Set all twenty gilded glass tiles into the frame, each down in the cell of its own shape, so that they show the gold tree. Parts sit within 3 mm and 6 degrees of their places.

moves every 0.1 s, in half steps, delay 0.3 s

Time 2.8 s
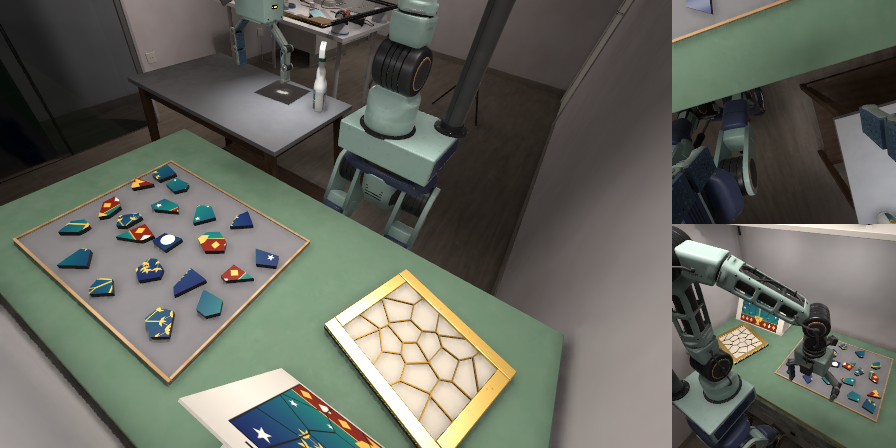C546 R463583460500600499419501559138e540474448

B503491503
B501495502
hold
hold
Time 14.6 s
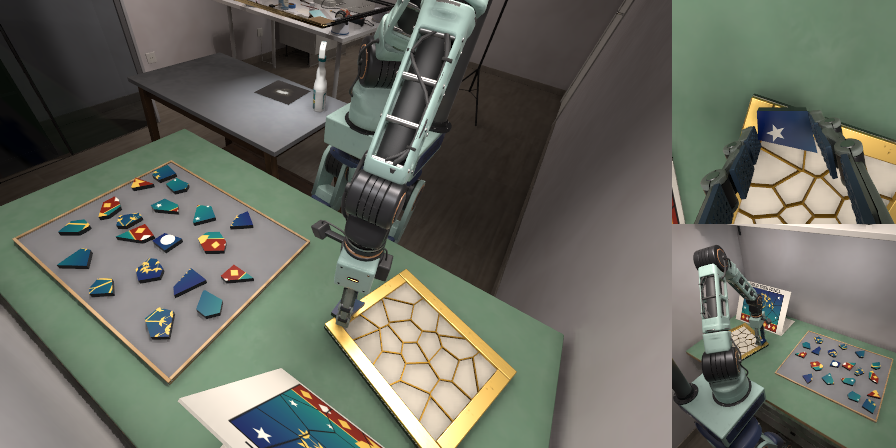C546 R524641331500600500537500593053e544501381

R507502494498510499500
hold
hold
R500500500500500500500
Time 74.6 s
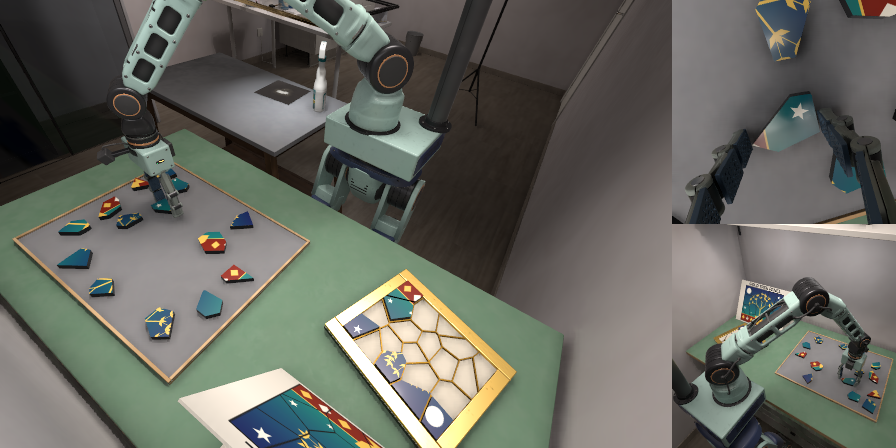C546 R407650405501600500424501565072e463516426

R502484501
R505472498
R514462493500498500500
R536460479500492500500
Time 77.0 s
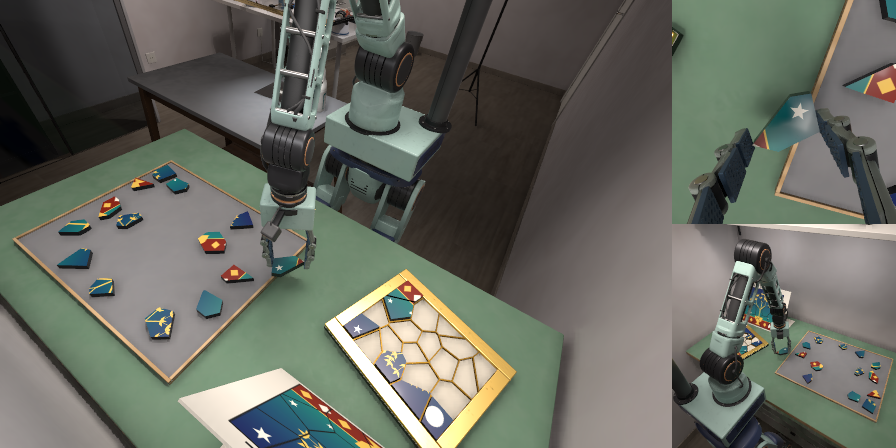C546 R494640356501600500400501500067e505493399

R595500444498478499500e535512470
R597500445498478499500
R594500446500478500500
R595500444500476500500
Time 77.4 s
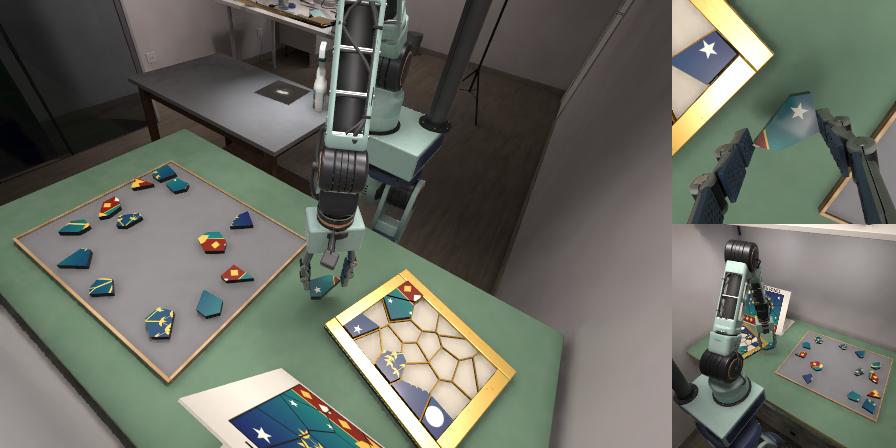C546 R514640345501600500402501482067e515495392

R594500446498476499500
R594498446498478499500
R594498446498478499500
R594502446498478499500
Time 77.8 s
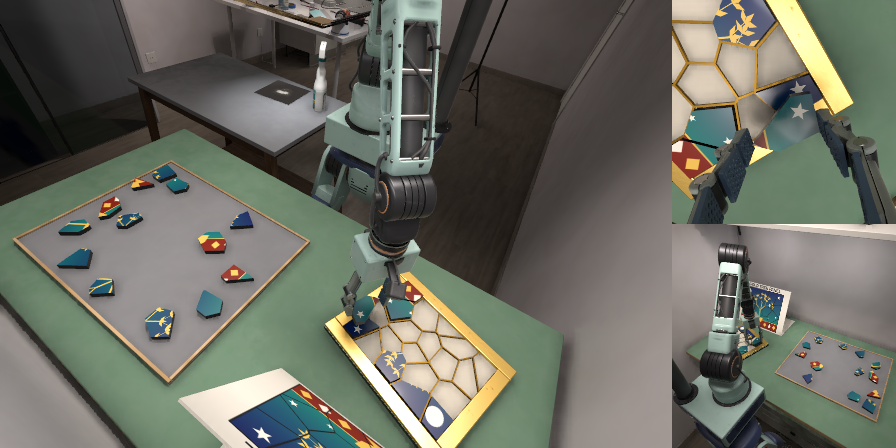C546 R533640334500600500406501467067e523499385

R594502446498478499500
R597506445498476499500
R594510446498478499500
R588514450498480499500
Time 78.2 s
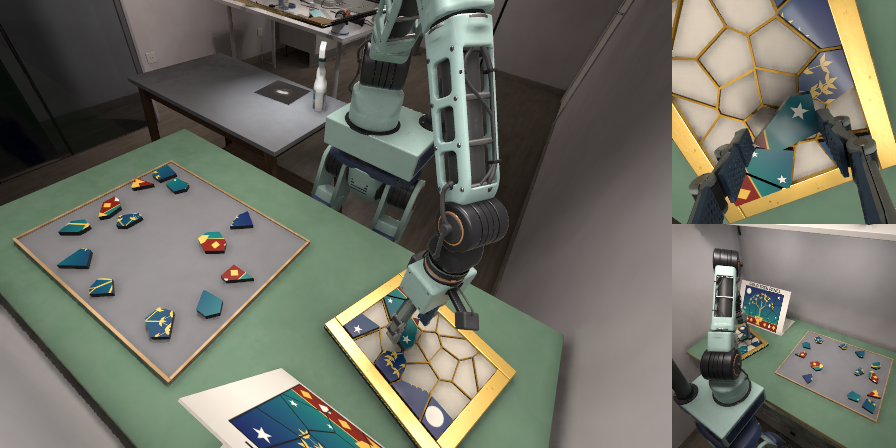C546 R556640321501600500413501450067e532504378

R580516454498482499500
R556514468498486499500
R533508480498490499500
R515502491
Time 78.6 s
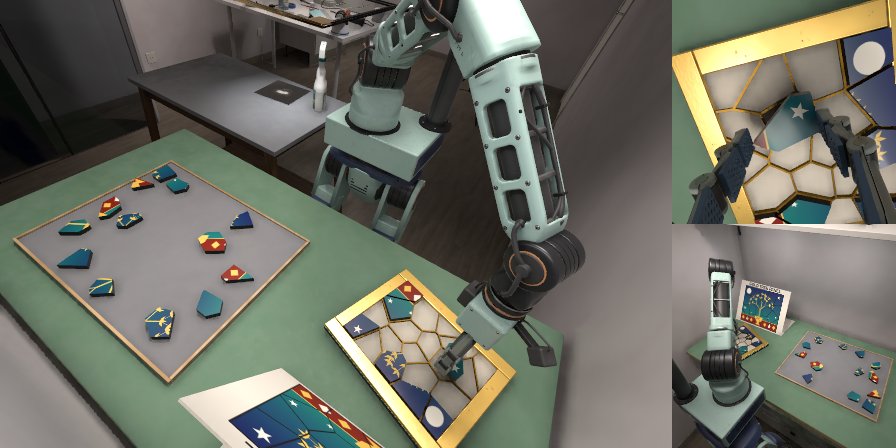C546 R576642310501600501423501437067e542515370

hold
R500500500
hold
R500500500
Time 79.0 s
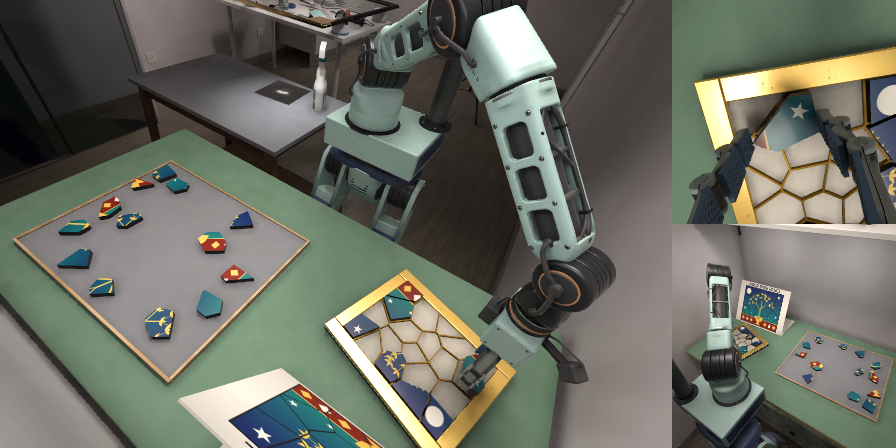C546 R582644306501600500427501432067e547521367

R499504502
R498508504
R499510502
R500510500
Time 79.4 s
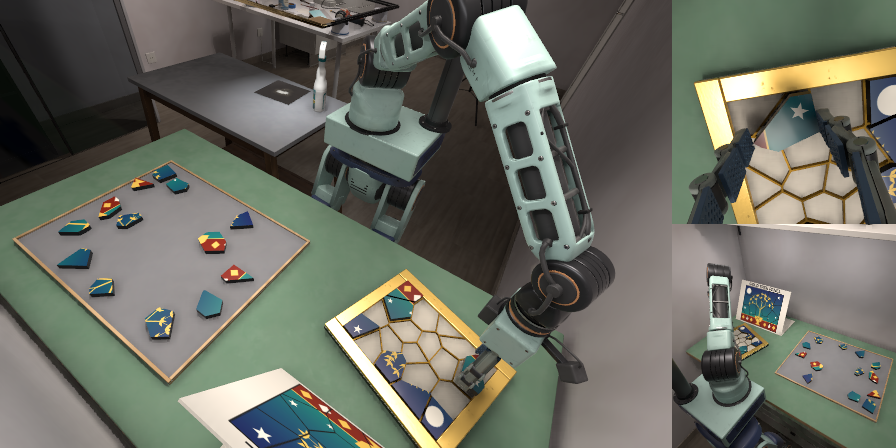C546 R582644306501600500427501432067e547521367

R500510500
R500510500
R500510500
R498510499
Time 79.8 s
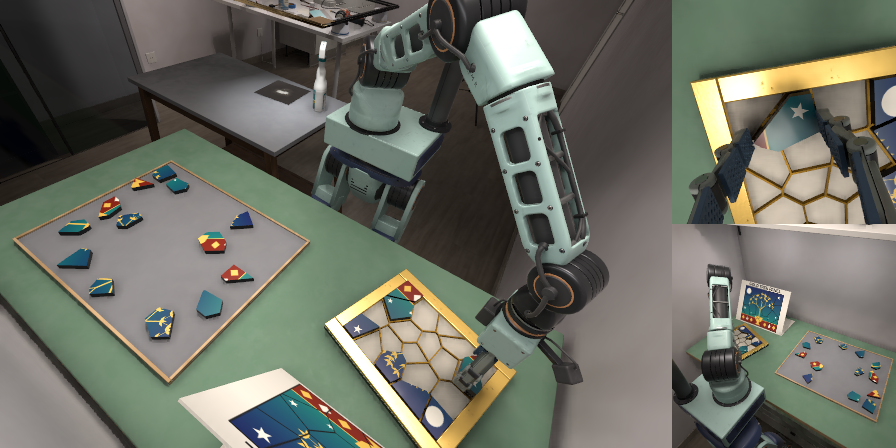C546 R582646307501600500427501432067e547522366

R498506499
hold
hold
R500500500500500500514
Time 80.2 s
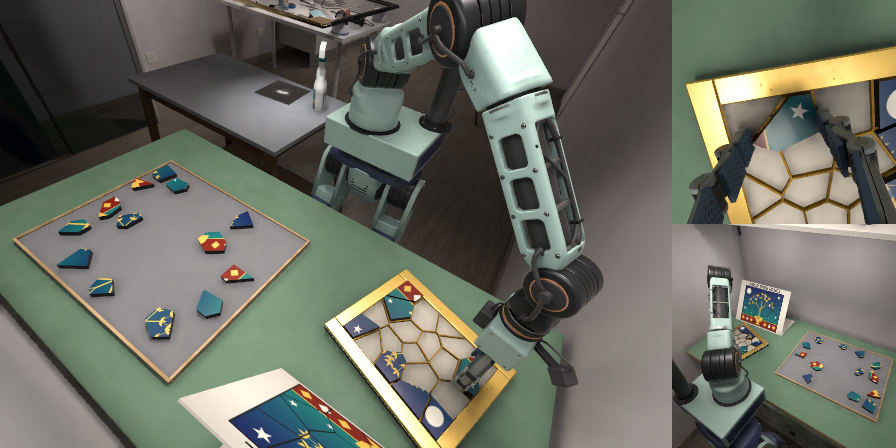C546 R582649307501600500427501432067e547523366

R500500500500500500506
hold
hold
hold
R500496500
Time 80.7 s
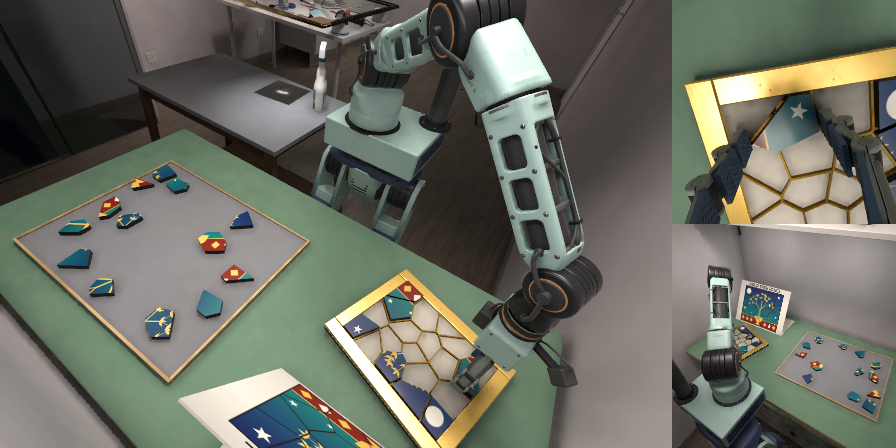C546 R582649306501600500427501432073e547523366

R499488502
R491480505
R479472508500500500475
R455472517500498500500
R432476529
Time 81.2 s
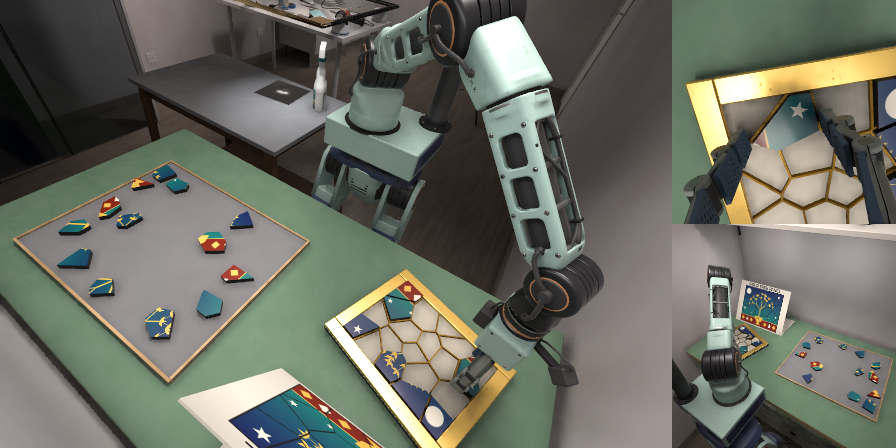C546 R582648306501600500427501432073e547522366

R411486537502498501500
R401494541502496501500
R401500541
R398500542502496501500
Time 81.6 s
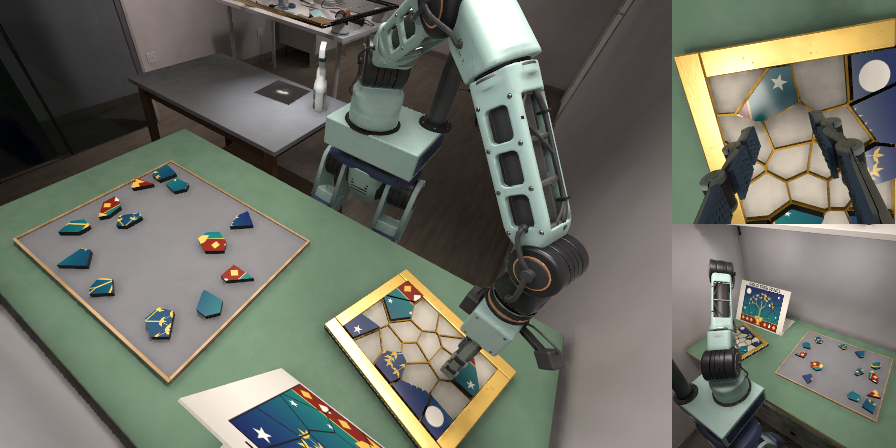C546 R573642310501600499427500431049e541515370

R398500542
R396500541502496501500
R401500541
R398500542502496501500
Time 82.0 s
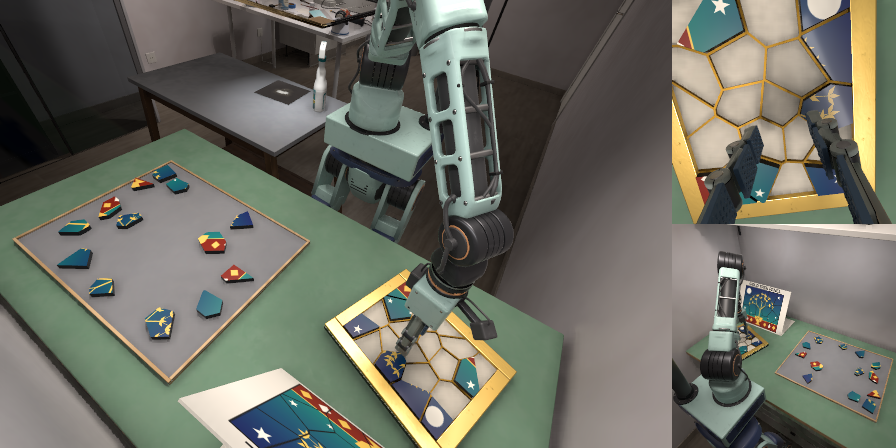C546 R551641319501600500429500429048e529507376

R397500544
R398500542500498500500
R398500542500496500500
R398500542
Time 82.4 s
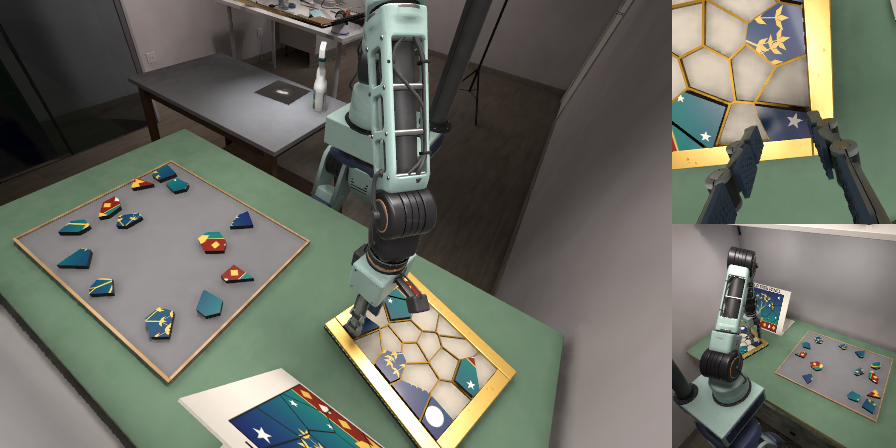C546 R532641327501600500431501428048e516503382

R397500544502496501500
R400500543
R398500542500498500500
R401502541500496500500
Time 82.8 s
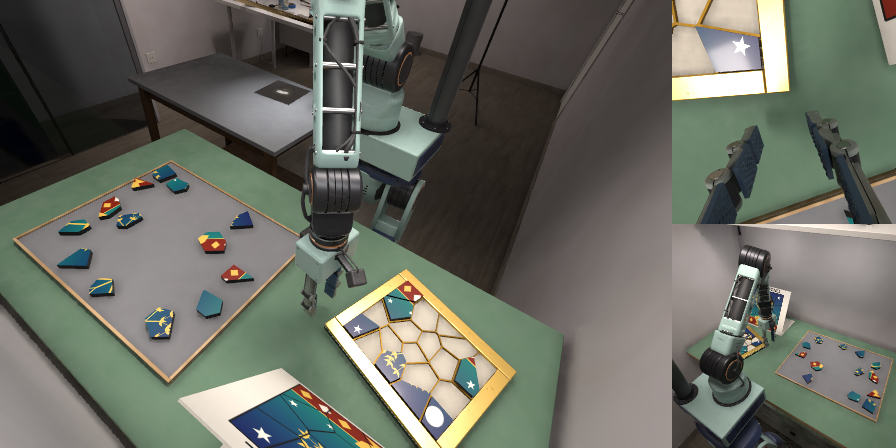C546 R507641337501600499433500426048e504501390

R398506542
R400510543501498503500
R405514541501496503500
R416516535
